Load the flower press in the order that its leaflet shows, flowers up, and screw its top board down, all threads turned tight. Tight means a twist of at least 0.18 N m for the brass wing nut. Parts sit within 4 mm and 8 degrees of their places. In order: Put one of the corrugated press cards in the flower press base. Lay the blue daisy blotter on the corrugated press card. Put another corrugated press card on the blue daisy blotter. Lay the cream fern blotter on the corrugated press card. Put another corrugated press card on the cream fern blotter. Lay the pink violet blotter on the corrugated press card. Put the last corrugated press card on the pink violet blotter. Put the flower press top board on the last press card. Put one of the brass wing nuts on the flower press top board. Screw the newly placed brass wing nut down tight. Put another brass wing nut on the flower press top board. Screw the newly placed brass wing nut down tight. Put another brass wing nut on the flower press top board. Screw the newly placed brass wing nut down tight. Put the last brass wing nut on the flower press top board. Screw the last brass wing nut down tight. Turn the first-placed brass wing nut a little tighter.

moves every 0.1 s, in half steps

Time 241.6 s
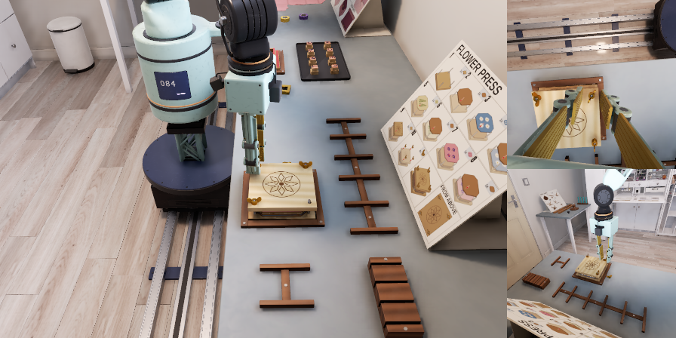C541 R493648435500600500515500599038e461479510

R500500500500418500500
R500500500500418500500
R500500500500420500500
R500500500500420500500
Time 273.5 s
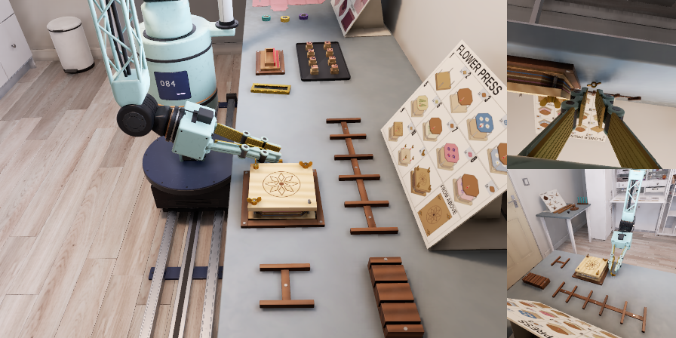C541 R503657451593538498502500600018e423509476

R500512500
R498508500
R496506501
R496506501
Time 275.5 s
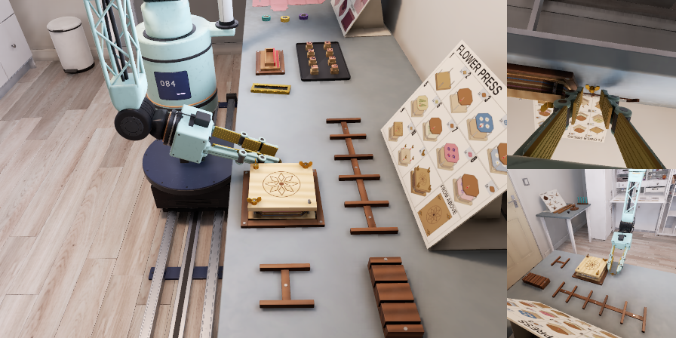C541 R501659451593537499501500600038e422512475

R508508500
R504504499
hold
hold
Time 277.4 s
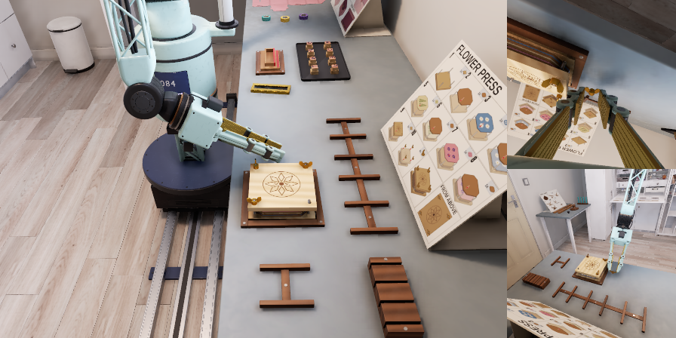C541 R504655452585552503486518597031e428499484

R505498503474484524500
R504500501477484525500
R505498503477482525500
R507500503477482525500
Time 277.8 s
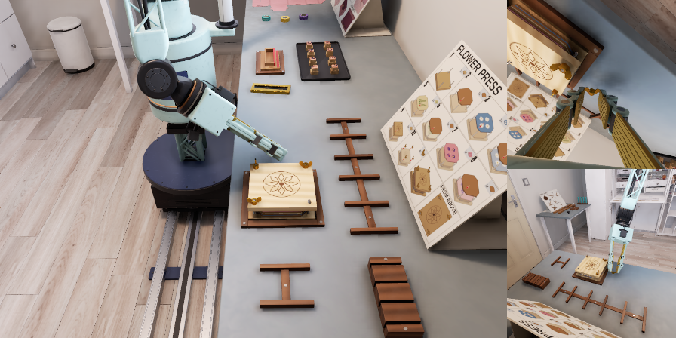C541 R505655452574567502467534588031e434490492

R505500503477482525500
R505502503477482525500
R505500503475482526500
R505502503475484526500
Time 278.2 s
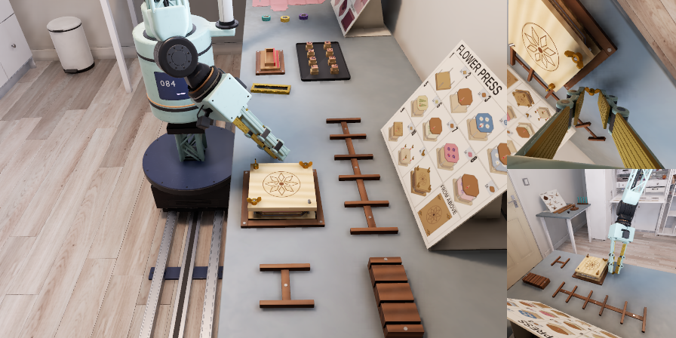C541 R506655453562579498449542575031e442482500

R505502505476484523500
R505504505476482523500
R505502505477482525500
R505502505477482527500
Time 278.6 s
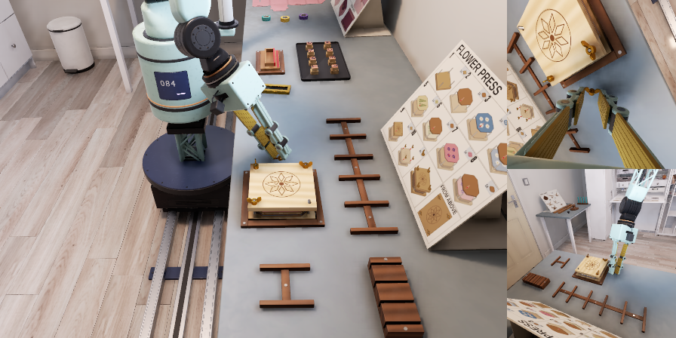C541 R507656454549587491432544559031e449476508

R505504503477482527500
R505504505478482525500
R503504505478482525500
R503504504479482527500
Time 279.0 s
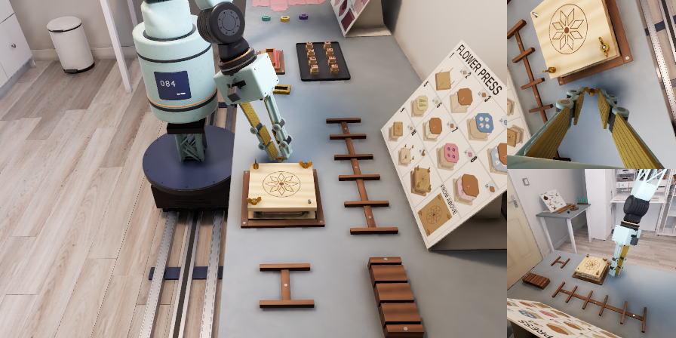C541 R508657455534592482418539541031e457473515

R505504503479480527500
R505506505481480526500
R503506505481482528500
R503506505481482528500
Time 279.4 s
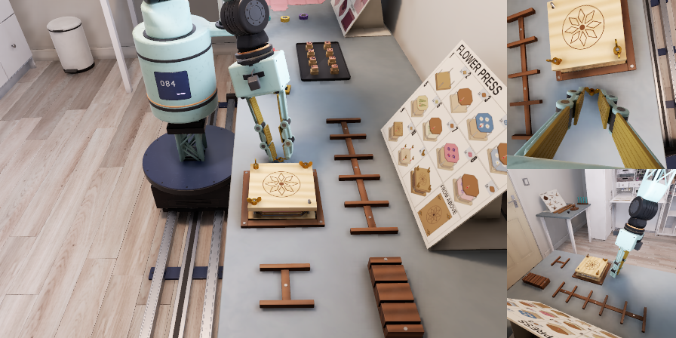C541 R509658455520594473406526523031e466471521

R503506505481482528500
R503508505483482528500
R505508503484482530500
R504506501487484525500
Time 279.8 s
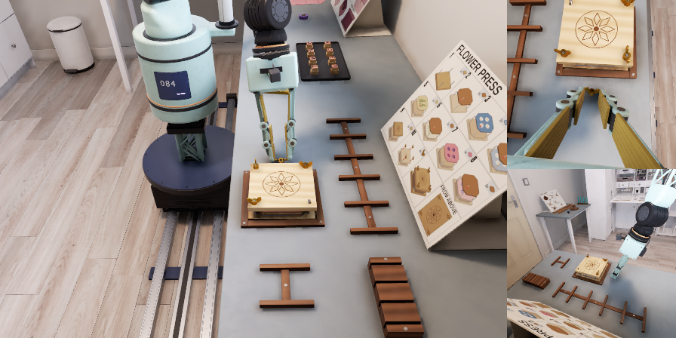C541 R509659456505593463401508507031e476472526

R501504504490488520500
R500502502493492514500
R502502502495496507511
R500502500499498504500
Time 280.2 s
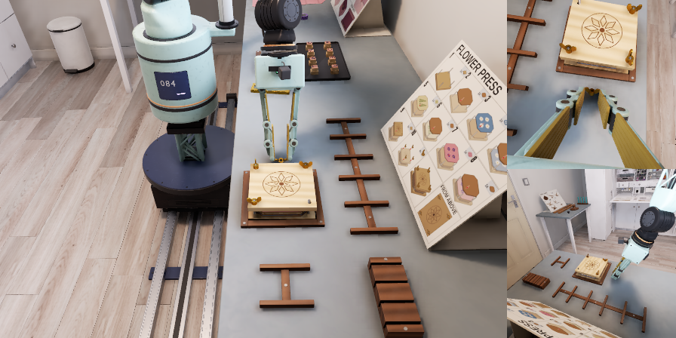C541 R510659456500591459400500501033e481474528

hold
hold
hold
hold
R501484504494500499500
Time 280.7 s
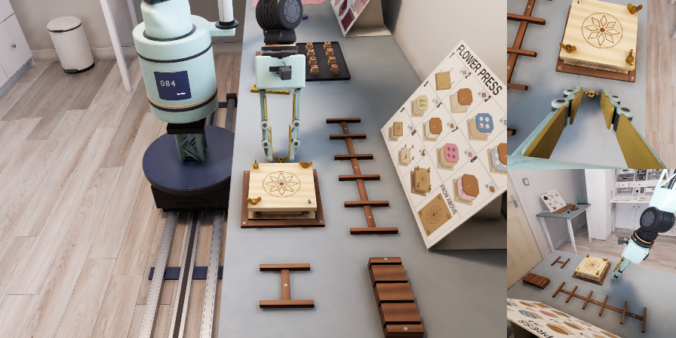C541 R509659456499591459400500501042e481474528

R499468506490500500500
R500462510488500500500
R502468508488500500500
R503478505490500500500
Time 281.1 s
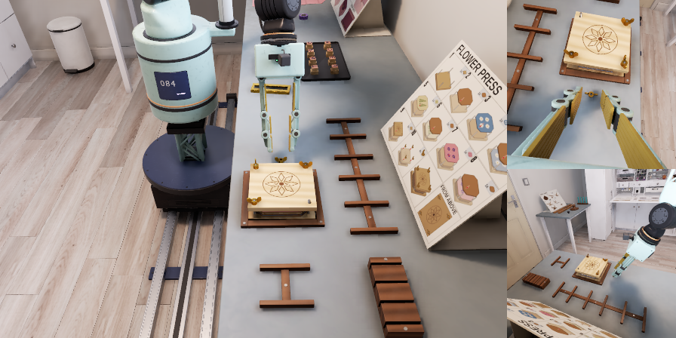C541 R510652458500588452400500501042e481469534

R498488502
R500496500
hold
hold
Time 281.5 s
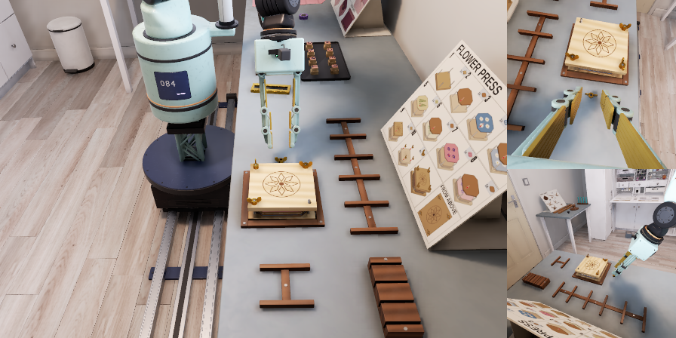C541 R510651458500587450400500501042e481468536

hold
R499516496
R498530490
R500534488
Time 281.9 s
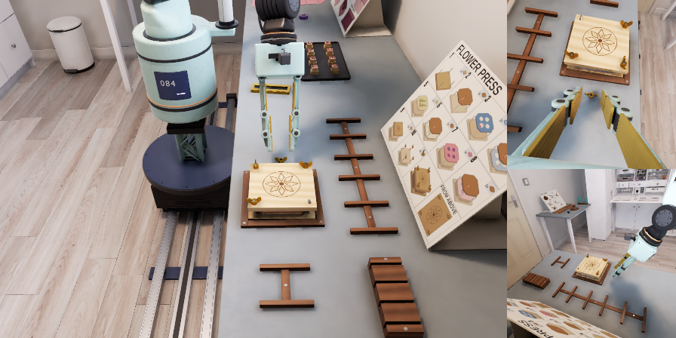C541 R510654457499587450400500501042e482471533

R500528490
R500522492
R499514496
R498506498
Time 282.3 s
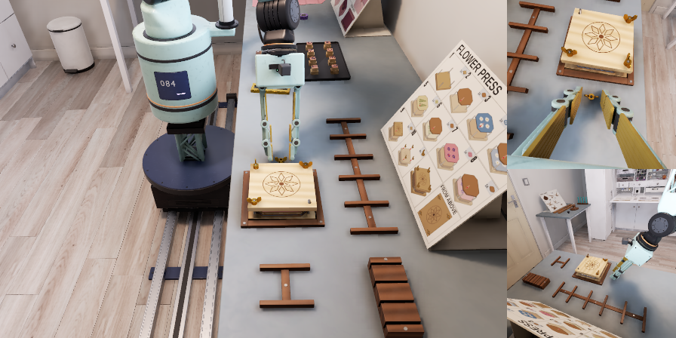C541 R510659455500587450400500501042e484475529

hold
hold
hold
hold
R500500500500500500483
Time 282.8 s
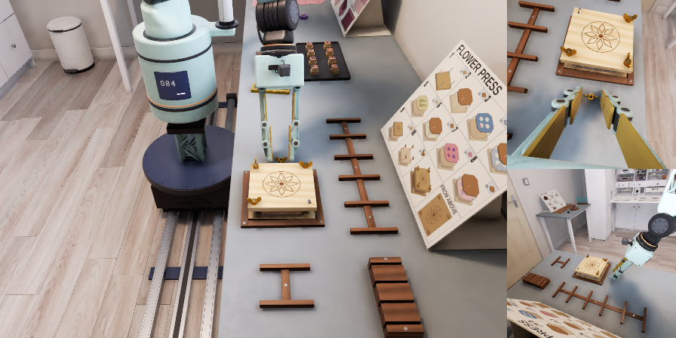C541 R509659455500587450400500501042e484475529

hold
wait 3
R500500500500500500493
hold
hold
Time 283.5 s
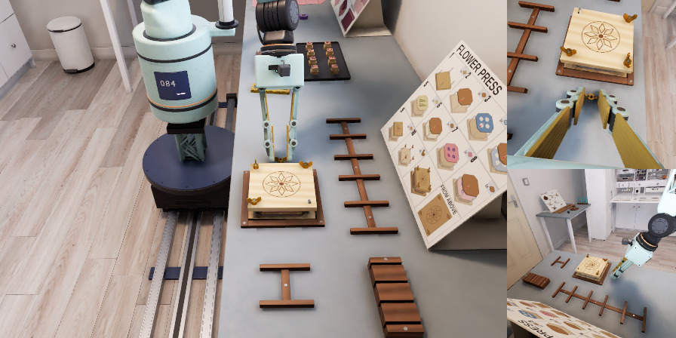C541 R509659455500587450400500501031e484475529

R503480495500494500500
R504458489500486500500
R506440478500480500504
R509434463500474498500
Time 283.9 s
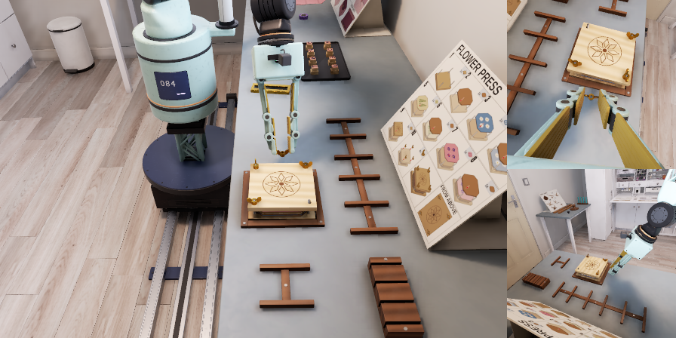C541 R510651453504586450400500492031e479470532

R512436449500468498500
R515440434500466498500
R521454420500466498500
R523466412500466498500
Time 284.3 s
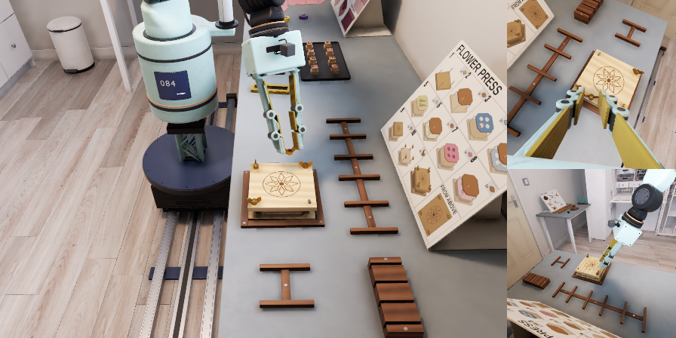C541 R514639438517587453406500465031e468465531

R524482405498466498500
R526488405498466500500
R525494413498470498500
R524500426500476498500
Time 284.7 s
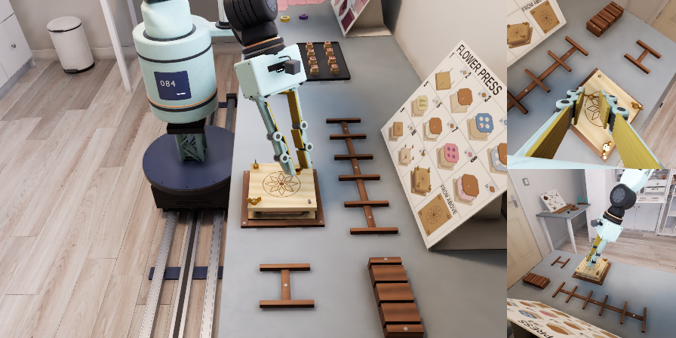C541 R516640422526588459416499446031e463471520

R528496427497478496500
R518510439498478498500
R513512453500482498500
R511508463497488496500
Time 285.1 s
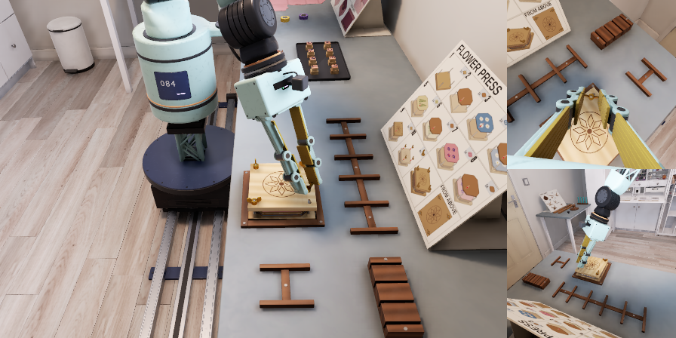C541 R520642408533587464426500432031e461478511

R506506480498492498500
R504502491
R501502496498498500500
hold
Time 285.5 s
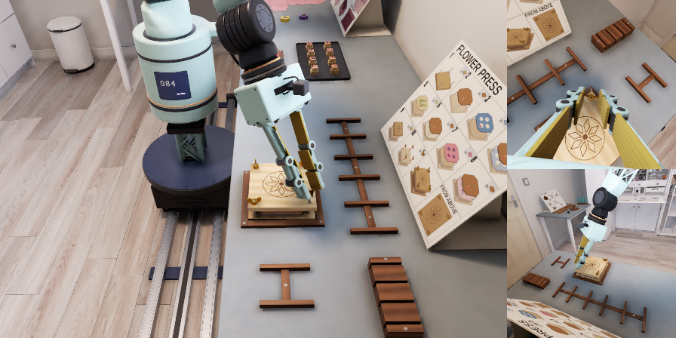C541 R521642406534587464428499430031e461480508

hold
hold
R498506498502500498500
R497512496
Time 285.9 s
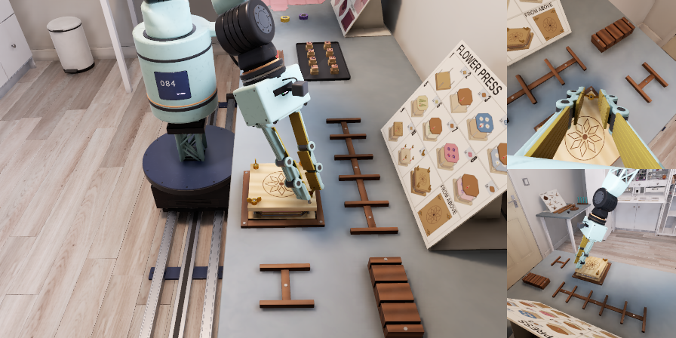C541 R521643406535587464428500430031e461481508

R497514496
R500510500500500498500
R498506500
R500506500
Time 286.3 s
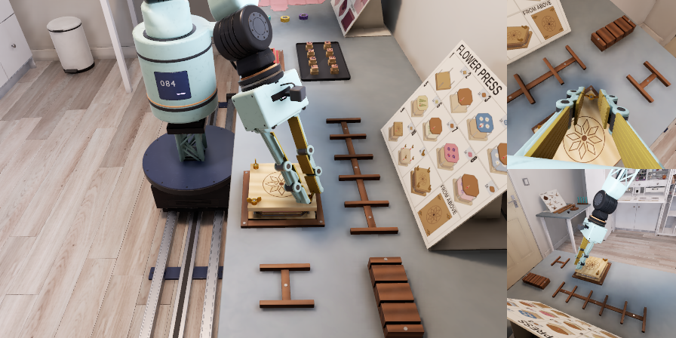C541 R521645406536586464428501430031e461482506

R500506500
R500506500
hold
hold
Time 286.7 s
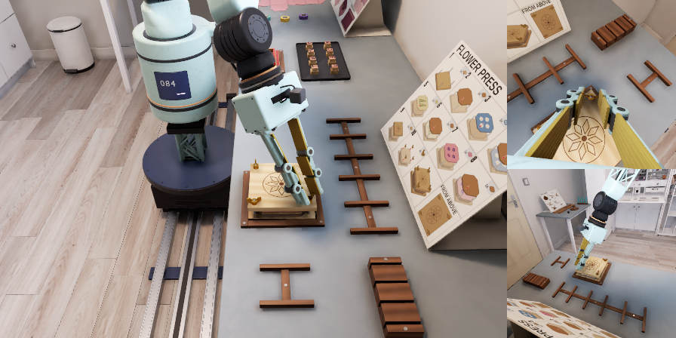C541 R521646406536586464428501430031e461483506

hold
R500500500500500500511
hold
hold
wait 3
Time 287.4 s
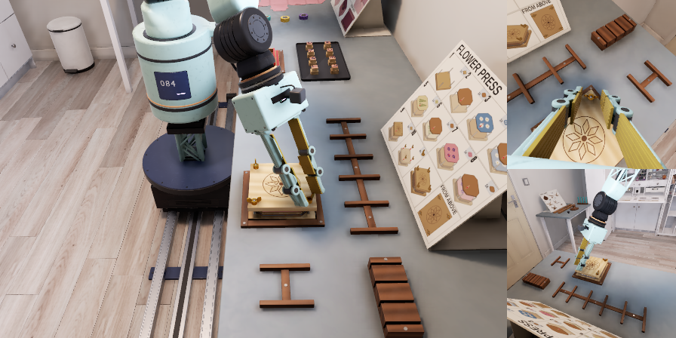C541 R521646406536586464428501430041e461483506

hold
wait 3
R502496500503488504500
R504494499504476507500
R502496498506470511500
